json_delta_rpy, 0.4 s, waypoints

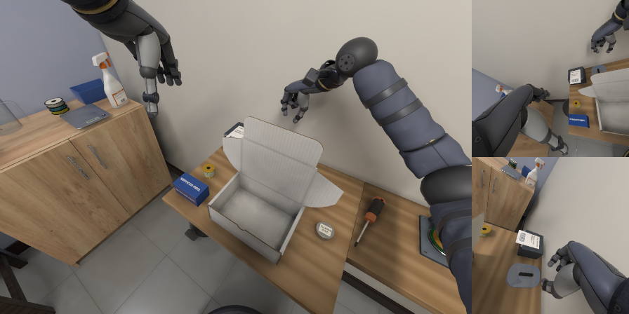R 641 -137 232, 4 3 -100, 81 59 5, 15, tips 15 25 124, 15 68 125, 7 43 74, -10 40 66, -21 39 60. L 434 146 395, 0 0 -100, -100 0 0, 96, tips 15 12 123, 21 -106 124, 4 -106 125, -13 -107 122, -28 -104 102. Base. Camera 132 5 538, 72 4 -70, 6 -100 0

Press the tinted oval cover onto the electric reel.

{"right": {"position": {"x": 36.2, "y": 24.2, "z": -143.2}, "rotation": {"roll": 0.3, "pitch": -0.1, "yaw": 21.7}, "thumb": {"thumb_x": 0.1, "thumb_y": -0.2, "thumb_z": 0.0}, "index": {"index_x": -0.1, "index_y": 0.2, "index_z": 0.0}, "middle": {"middle_x": -0.4, "middle_y": 0.0, "middle_z": -0.5}, "ring": {"ring_x": -0.1, "ring_y": -0.2, "ring_z": -0.1}, "little": {"little_x": 0.3, "little_y": 0.0, "little_z": 0.0}}, "left": {"position": {"x": 0.2, "y": 0.0, "z": -0.1}}}
